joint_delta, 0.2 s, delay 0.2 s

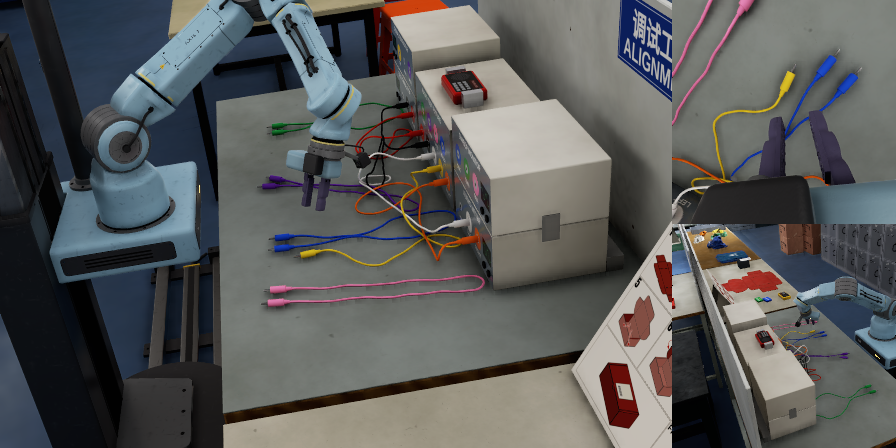R joints -24 55 -69 114 19 61 60, 435 -219 98, -29 -27 -92, -69 72 1, 24. Torso joints 486. Base. Camera 380 -1637 889, 5 86 -51, 99 -13 -11

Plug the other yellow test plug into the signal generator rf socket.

R588579486448507677656500
